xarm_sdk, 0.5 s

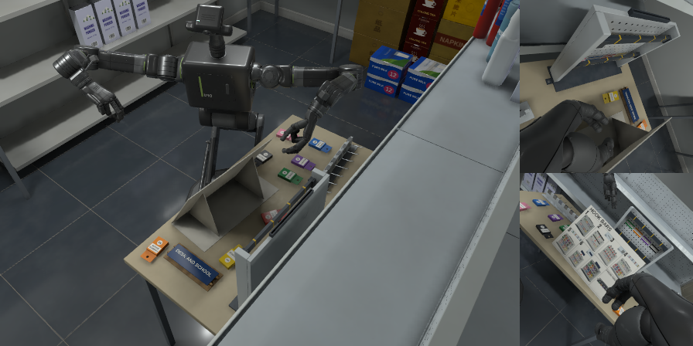R 408 -316 346, 2 8 -100, 27 96 8, 30, tips 15 37 124, 21 83 125, 0 83 126, -9 33 67, -19 34 61. L 440 318 346, 24 -93 -27, -68 -36 64, 24, tips 18 -53 119, 21 -95 126, 4 -90 126, -9 -33 67, -20 -34 60. Base. Camera 1526 402 1279, -69 -10 -71, -15 99 0
right.set_servo_cartesian([408.1, -315.7, 345.8, 175.4, -0.1, 164.0])
right.set_gripper_position(269)
right.move_thumb(15.3, 37.2, 124.3)
right.move_index(21.2, 82.7, 125.4)
right.move_middle(-0.1, 82.6, 126.0)
right.move_ring(-8.7, 32.6, 67.2)
right.move_little(-19.3, 34.2, 60.6)
left.set_servo_cartesian([440.2, 318.4, 346.1, 113.2, -45.8, -2.6])
left.set_gripper_position(214)
left.move_thumb(18.0, -52.9, 118.8)
left.move_index(20.8, -94.6, 125.8)
left.move_middle(4.4, -89.5, 125.7)
left.move_ring(-9.2, -32.6, 67.0)
left.move_little(-19.9, -34.0, 60.1)
base.move(0.0, 0.0, 0.0)

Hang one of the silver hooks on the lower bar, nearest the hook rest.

right.set_servo_cartesian([408.0, -315.8, 345.8, 175.4, -0.1, 164.0])
right.move_thumb(15.1, 37.7, 124.4)
right.move_index(21.9, 82.6, 125.4)
right.move_middle(-0.1, 82.7, 126.1)
right.move_ring(-8.9, 32.3, 67.9)
right.move_little(-18.6, 34.3, 60.4)
left.set_servo_cartesian([450.8, 326.3, 330.3, 146.1, -56.4, -27.1])
left.set_gripper_position(212)
left.move_thumb(18.0, -53.0, 118.7)
left.move_index(20.8, -94.7, 125.8)
left.move_middle(4.5, -89.2, 125.9)
left.move_ring(-9.3, -32.4, 66.9)
left.move_little(-19.4, -34.0, 60.2)
base.move(0.0, 0.1, 0.0)
